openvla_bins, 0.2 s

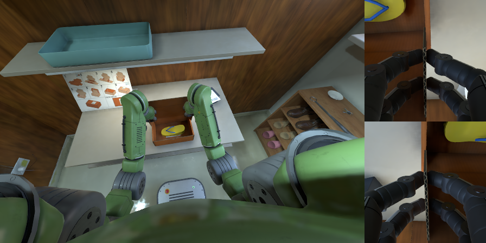R 51 -55 713, -6 19 98, -98 19 -10, 0, tips 18 -5 145, 18 8 146, -18 9 146, -18 -5 146. L -186 -22 691, -5 18 98, -100 6 -6, 0, tips 19 5 146, 18 -8 146, -18 -6 146, -18 7 146. Base. Camera 778, 0 -51 -86

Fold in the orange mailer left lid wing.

126 135 128 138 133 146 1 128 128 128 128 128 128 128 128 128 128 128 128 131 133 129 141 122 110 0 128 128 128 128 128 128 128 128 128 128 128 128 128 128 128
